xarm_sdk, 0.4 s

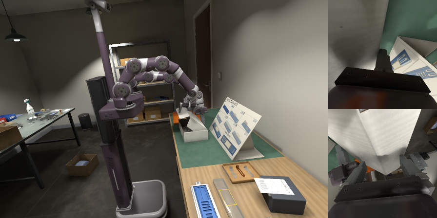R 472 -5 200, -16 55 -82, -98 -2 17, 94. L 606 10 79, 9 -30 -95, 100 3 9, 0. Base. Camera 304 -1129 618, 0 95 -32, 99 -3 -11
right.set_servo_cartesian([472.0, -5.1, 199.7, 168.1, 33.0, -95.3])
right.set_gripper_position(850)
left.set_servo_cartesian([605.9, 9.7, 79.4, 174.8, 17.4, 90.0])
left.set_gripper_position(0)
base.move(0.0, 0.0, 0.0)

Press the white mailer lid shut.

right.set_servo_cartesian([464.3, -5.7, 163.3, 187.4, 33.0, -84.7])
left.set_servo_cartesian([605.5, 10.0, 79.7, 174.8, 17.4, 90.0])
base.move(-0.1, 0.0, 0.0)
